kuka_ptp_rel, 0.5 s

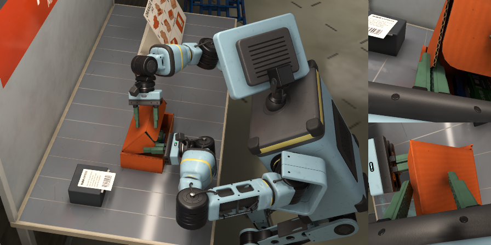R joints 139 8 -83 59 121 -84 -34, 588 52 976, -14 50 -86, 99 1 -15, 56. L joints 130 33 -105 131 7 -96 104, 575 108 912, 98 1 -18, 1 -100 2, 2. Torso joints 263. Base. Camera 358 1262 2213, 6 -71 -70, -99 -14 6

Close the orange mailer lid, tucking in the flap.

R: PTP_REL {A1 -0.13, A2 0.07, A3 0.06, A4 0.07, A5 -0.09, A6 0.20, A7 -0.23}
R: GRIP(58.8)
L: PTP_REL {A1 -0.19, A2 -0.08, A3 0.09, A4 0.81, A5 -0.27, A6 -0.96, A7 0.05}
L: GRIP(20.0)
